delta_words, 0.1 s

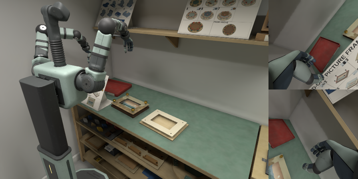R -54 285 1266, 0 100 0, 39 0 92, 42, tips 13 12 104, 18 66 105, 3 67 106, -10 67 102. L -376 415 1419, -13 98 -15, -60 -20 -77, 42, tips 12 -12 104, 18 -66 105, 3 -67 105, -10 -67 102. Base. Camera 1617, 0 43 90, 100 1 0

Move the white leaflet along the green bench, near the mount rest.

R right 2 down 8 near 2 tipaway 0 open 1t500500500i500500500m500499499r500500500 L right 6 down 19 near 1 cw 1 open 1t500500500i500500500m500500500r500500500
